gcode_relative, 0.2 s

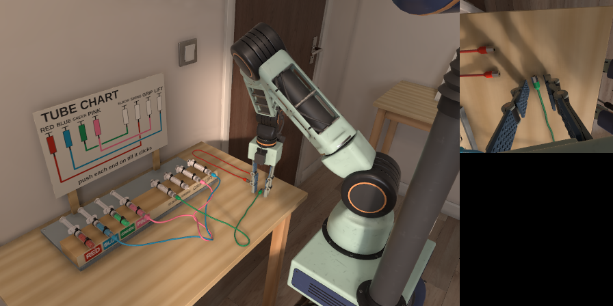R 409 -179 22, 0 1 -100, -97 -22 0, 32. Base. Camera -118 660 781, 53 -66 -53, -76 -64 4

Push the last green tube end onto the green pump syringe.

G91 G1 X0.0 Y0.0 Z0.0 A0.0 B0.0 C0.0 S0.0
